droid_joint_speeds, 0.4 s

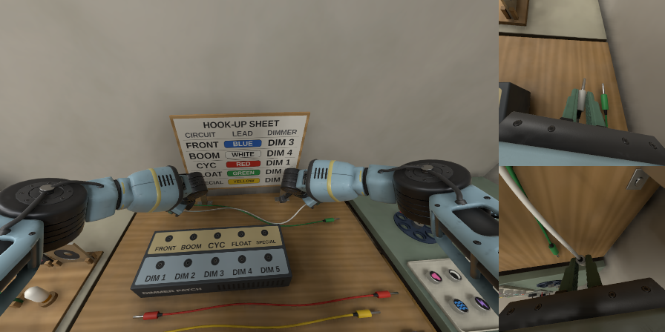R joints 105 24 -118 72 61 -87 -46, 601 -317 74, 20 -64 -74, 97 26 4, 15. L joints 104 17 -118 66 64 -85 -47, 613 262 64, 21 60 -77, 96 -29 4, 15. Torso joints 467. Base. Camera 161 -7 600, 80 -7 -60, -8 -100 0

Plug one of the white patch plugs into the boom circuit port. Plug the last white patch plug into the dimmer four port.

[0.19, 0.21, 0.41, 0.34, 0.48, -0.22, 0.17, 1.00, 0.12, 0.25, 0.35, 0.11, 0.38, 0.00, -0.05, 1.00, -0.001, 0.000, 0.000, 0.000]
